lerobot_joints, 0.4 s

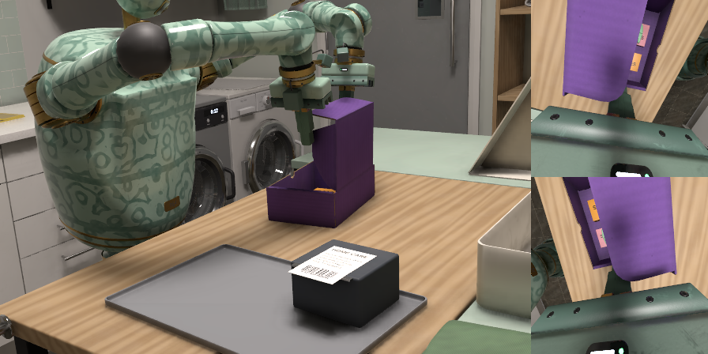R joints 120 19 -100 86 -94 92 -52, 522 -20 178, 0 21 -98, 100 -2 -1, 0. L joints 128 41 -111 95 -89 92 -70, 522 180 179, -1 -22 -98, -100 1 1, 0. Torso joints 266. Base. Camera 1077 -1191 459, -47 84 -26, 88 47 -6
{"right_j1.pos": 119.8, "right_j2.pos": 18.7, "right_j3.pos": -99.6, "right_j4.pos": 85.7, "right_j5.pos": -93.7, "right_j6.pos": 92.2, "right_j7.pos": -51.8, "right_grip.pos": 0, "left_j1.pos": 128.0, "left_j2.pos": 41.3, "left_j3.pos": -111.0, "left_j4.pos": 95.2, "left_j5.pos": -88.5, "left_j6.pos": 91.7, "left_j7.pos": -69.5, "left_grip.pos": 0, "t1.pos": 266.5, "forward.pos": 0.0, "left.pos": 0.0, "turn_left.pos": 0.0}

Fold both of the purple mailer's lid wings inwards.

{"right_j1.pos": 121.9, "right_j2.pos": 19.7, "right_j3.pos": -102.0, "right_j4.pos": 85.7, "right_j5.pos": -94.3, "right_j6.pos": 95.5, "right_j7.pos": -54.7, "right_grip.pos": 0, "left_j1.pos": 130.1, "left_j2.pos": 41.5, "left_j3.pos": -113.7, "left_j4.pos": 94.5, "left_j5.pos": -91.1, "left_j6.pos": 94.9, "left_j7.pos": -72.3, "left_grip.pos": 0, "t1.pos": 266.4, "forward.pos": 0.1, "left.pos": 0.0, "turn_left.pos": 0.0}
